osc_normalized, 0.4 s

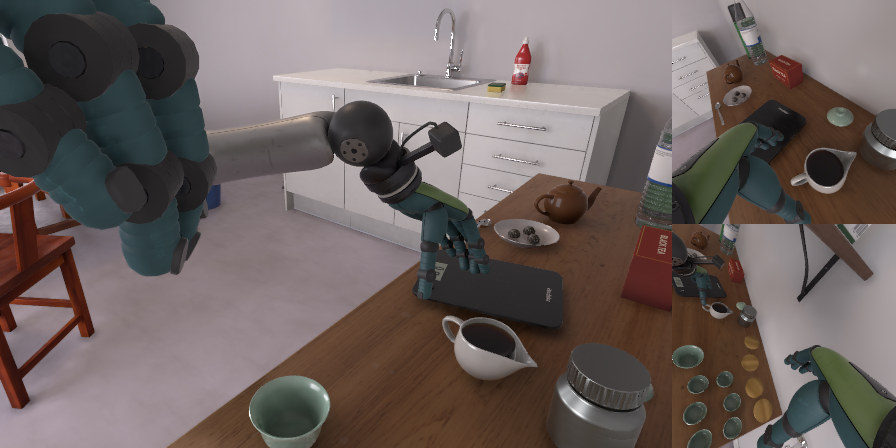R 595 0 361, 0 0 -100, 91 42 0, 96, tips 15 -12 123, 21 106 124, 4 106 125, -13 107 122, -28 104 102. L 719 437 108, 27 -25 -93, -54 -84 7, 96, tips 15 12 123, 21 -106 124, 4 -106 125, -13 -107 122, -28 -104 102. Camera 733 -75 408, -29 86 -42, 95 32 0

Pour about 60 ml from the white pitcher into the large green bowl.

[0.000, 0.000, 0.000, 0.000, 0.000, 0.000, -1.00, 0.000, 0.000, 0.000, 0.000, 0.000, 0.000, 0.000, 0.000, 0.000, 0.000, 0.000, 0.000, 0.000, 0.000, 0.000, 0.219, -0.182, 0.055, 0.094, -0.023, -0.034, -1.00, 0.000, 0.000, 0.000, 0.000, 0.000, 0.000, 0.000, 0.000, 0.000, 0.000, 0.000, 0.000, 0.000, 0.000, 0.000]
